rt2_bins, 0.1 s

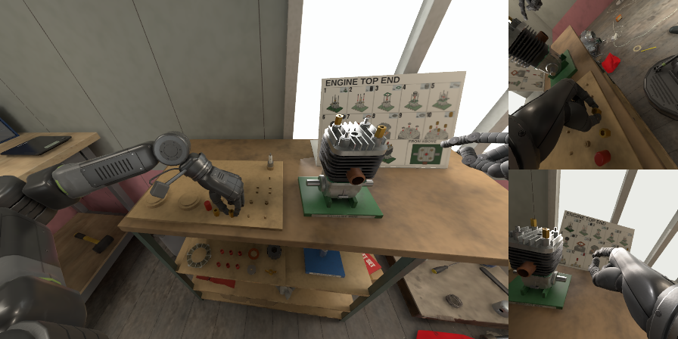R 528 -192 179, 29 49 -82, 92 9 38, 0, tips 33 78 94, 29 110 121, 5 40 64, -10 38 59, -22 37 55. L 388 239 31, 0 0 -100, -25 97 0, 2, tips 14 -33 124, 17 -57 126, 6 -44 67, -10 -40 59, -21 -40 54. Base. Head 25 30. Camera 167 38 411, 68 37 -64, 41 -91 -8

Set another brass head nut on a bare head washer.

0 128 128 128 128 128 128 255 128 128 128 128 128 128 128 128 128 128 128 128 128 128 128 128 128 135 128 128 128 253 128 128 128 128 128 128 128 128 128 128 128 128 128 128 128 128 128 128 128 128
